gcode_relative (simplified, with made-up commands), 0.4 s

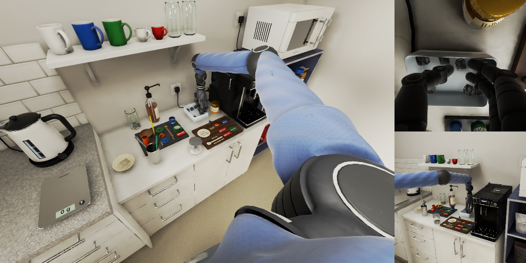R 909 -620 47, 0 0 -100, -100 5 0, 25, tips 0 -24 177, 15 23 178, -15 23 178. Base. Head -34 44. Camera 127 -55 745, 59 -41 -69, -57 -82 0

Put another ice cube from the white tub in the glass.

G91 G1 X-0.5 Y-0.7 Z-13.1 A0.3 B0.2 C0.1 S24.6
